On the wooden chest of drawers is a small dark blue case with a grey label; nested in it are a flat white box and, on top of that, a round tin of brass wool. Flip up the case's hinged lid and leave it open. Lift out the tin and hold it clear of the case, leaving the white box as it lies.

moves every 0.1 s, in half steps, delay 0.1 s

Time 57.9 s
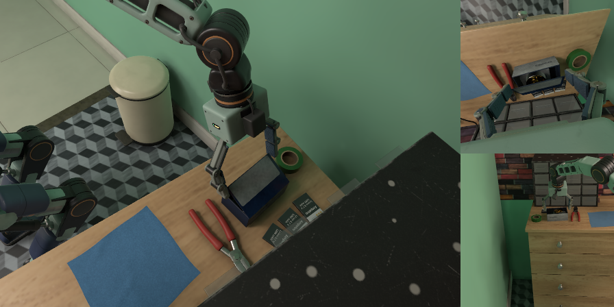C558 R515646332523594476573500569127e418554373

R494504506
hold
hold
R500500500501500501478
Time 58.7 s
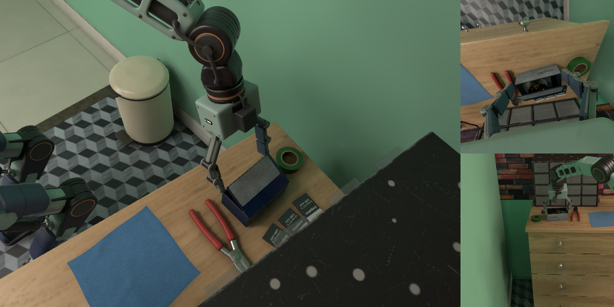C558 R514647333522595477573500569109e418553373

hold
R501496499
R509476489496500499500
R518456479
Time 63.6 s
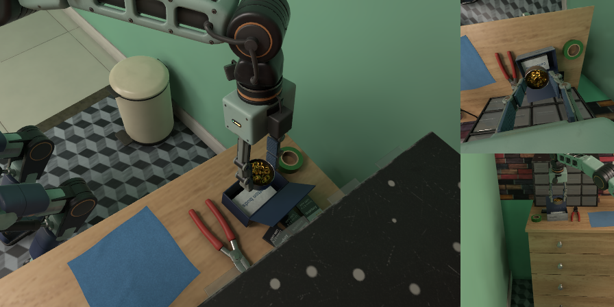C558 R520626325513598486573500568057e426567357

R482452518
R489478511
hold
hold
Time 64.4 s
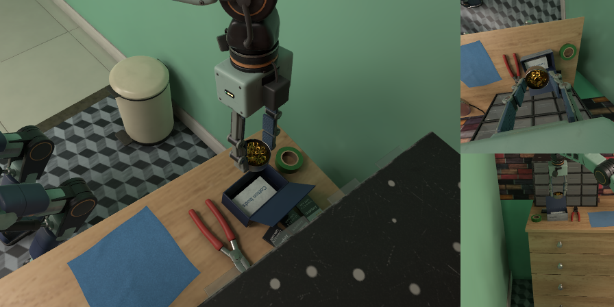C558 R517620327513598486573500568057e423562359

hold
hold
hold
hold
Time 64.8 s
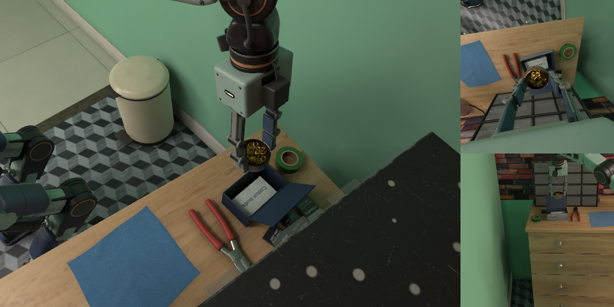C558 R517620327513598486573500568057e423562359

done
